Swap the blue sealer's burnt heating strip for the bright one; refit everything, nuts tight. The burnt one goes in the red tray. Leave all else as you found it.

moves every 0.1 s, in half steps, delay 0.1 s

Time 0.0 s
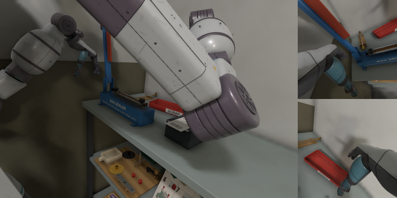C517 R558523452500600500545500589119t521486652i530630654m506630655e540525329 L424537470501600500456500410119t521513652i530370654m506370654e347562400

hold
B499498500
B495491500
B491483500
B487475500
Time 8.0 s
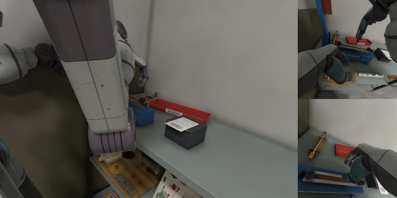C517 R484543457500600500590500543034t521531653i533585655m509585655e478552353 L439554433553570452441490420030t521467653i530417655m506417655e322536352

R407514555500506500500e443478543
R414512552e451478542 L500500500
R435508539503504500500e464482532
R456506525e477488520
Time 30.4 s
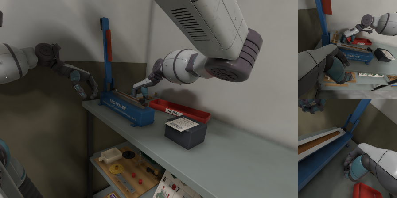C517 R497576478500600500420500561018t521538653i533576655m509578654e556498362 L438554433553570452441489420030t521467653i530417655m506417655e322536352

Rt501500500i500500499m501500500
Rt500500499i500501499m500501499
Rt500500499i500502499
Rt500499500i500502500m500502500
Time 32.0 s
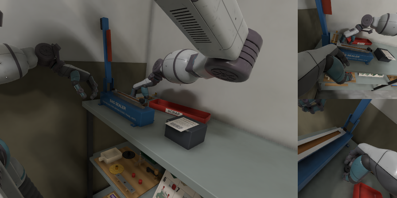C517 R497576478500600500420500560034t521530653i534584654m509585654e557498362 L438554433553570452441489420030t521467653i530417655m506417655e322536352

R500462500500506500500
R500442500500510500500
R500418500500518500500e531452492
R499406498500528500500e537440489
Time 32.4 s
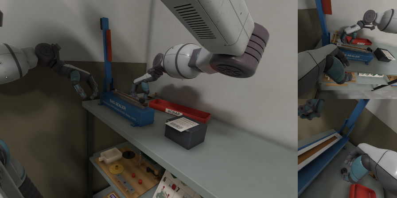C517 R496565478500600500425500566034t521530653i534584654m509585654e561492361 L439554433553570452441489420030t521467653i530417655m506417655e322536352

R500404497500536500500e538440484
R500416493501538502500e533450480
R501442482500538500500
R502468473500540500500
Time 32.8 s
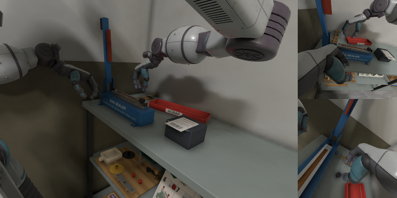C517 R497548475501600500447500585034t521530653i534584654m509585654e567481357 L438554433553570452441489420030t521467653i530417655m506417655e322536352

R503488468500540500500
R502496466500540500500
R501500464500540500500
R501500464500540500500
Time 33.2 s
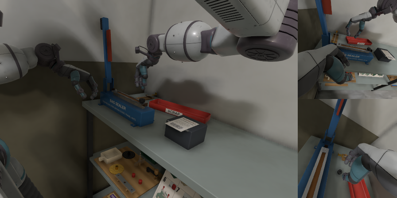C517 R497547469500600500473500596034t521530653i534584654m509585654e570483351 L438554433553570452441489420030t521467653i530417655m506417655e322536352

R501500464500538500500
R502500463500538500500e503520478
R501502464500540500500
R502502466500540500500
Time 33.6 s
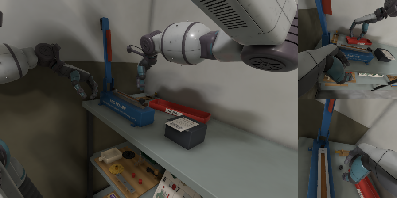C517 R497547462500600500497500600034t521530653i534584654m509585654e571488345 L438554433553570452441489420030t521467653i530417655m506417655e322536352

R502500466499540498500
R503500465499540498500
R502500463499540498500e492522493
R499502463499538498500e490520497
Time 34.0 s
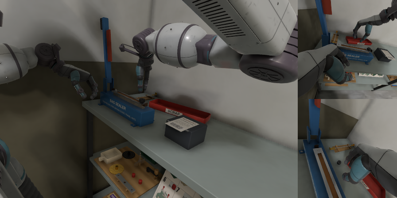C517 R498547454500600501528499596034t521530653i534584654m509585654e570494343 L438554433553570452441489420030t521467653i530417655m506417655e322536352

R501500464499538498500e488520501
R501502464499538498500e487526502
R501502464497540500500e485526504
R501500464497540500500e483526508
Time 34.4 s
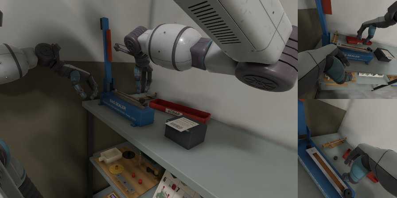C517 R499547447499600501553500584034t521530653i534584654m509585654e567499342 L438554433553570452441489420030t521467653i530417655m506417655e322536352

R501500464499540498500e482524509
R501504464499538498500e482528509
R501502464499538498500e480526510
R501502464497540500500
